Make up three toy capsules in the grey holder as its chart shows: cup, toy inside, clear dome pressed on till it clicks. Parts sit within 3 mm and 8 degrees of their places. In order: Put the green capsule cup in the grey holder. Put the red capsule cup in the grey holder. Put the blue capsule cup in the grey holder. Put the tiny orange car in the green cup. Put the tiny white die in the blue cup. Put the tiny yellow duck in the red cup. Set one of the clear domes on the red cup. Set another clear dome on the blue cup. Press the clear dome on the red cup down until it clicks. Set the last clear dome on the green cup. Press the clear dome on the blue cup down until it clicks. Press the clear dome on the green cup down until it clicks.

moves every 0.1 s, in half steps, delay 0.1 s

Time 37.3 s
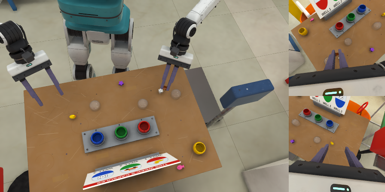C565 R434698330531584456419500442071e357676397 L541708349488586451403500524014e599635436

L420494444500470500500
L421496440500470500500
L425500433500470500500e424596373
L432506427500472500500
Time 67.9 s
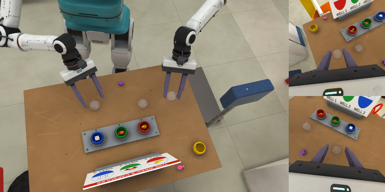C565 R471718337534581452419500442071e381689394 L550711340496584446400500507049e599638434

L433490423500500500500e477494385
L433498423e468492388
L433504423e459496396
L437516428e455502407
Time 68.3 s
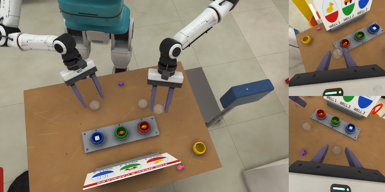C565 R471719337534581452419500442071e381689394 L535710322496584446400500507049e591637409

L443522437
L458528454
L474526470
L488516485
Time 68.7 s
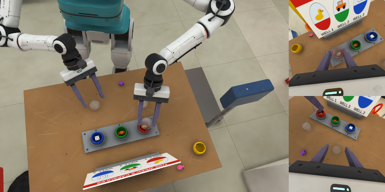C565 R471718337534581452419500442071e381689394 L525716311496584446400500507049e583639395

hold
hold
hold
L499506502
L501512503
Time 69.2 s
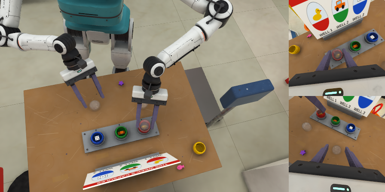C565 R471718337534581452419500442071e381689394 L525716311496584445400500507049e583640395

L501512503
L502510501
L500508500
L498506499
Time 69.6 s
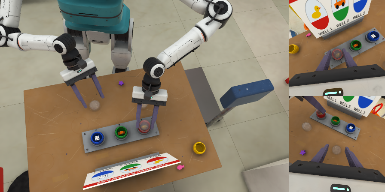C565 R471718337534581452419500442071e381689394 L525719311496584446400500507049e583641395

hold
L500504500
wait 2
L500504500502500501496
L500504500502500501509
hold
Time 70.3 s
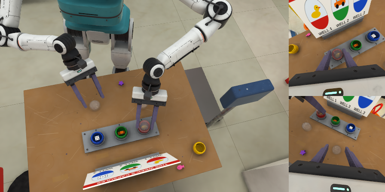C565 R471718337534581452419500442071e381689394 L525719311496584446400500507049e582641395

hold
hold
L500504500
hold
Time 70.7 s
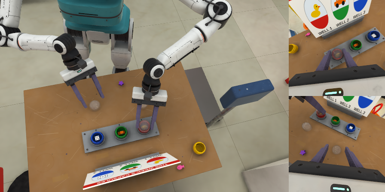C565 R471718337534581452419500442071e381689394 L525719311496584446400500507049e582641394

L500502500500502500509
hold
L500502500500500500500
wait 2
R501518496 L500500500500500500506
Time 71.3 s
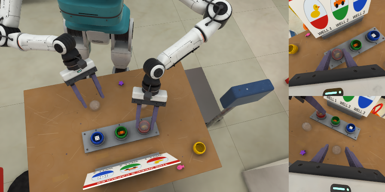C565 R471718337534581452419500442071e381689394 L525719311496584446400500508049e582641395

R504534493
R505534491
R504528493
R501522496
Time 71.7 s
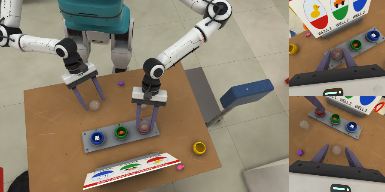C565 R471724336534581452419500442071e382691396 L525719311496584446400500508049e582641395

R501516498
hold
R500504500
R500502500500500500475 L500500500500500500510
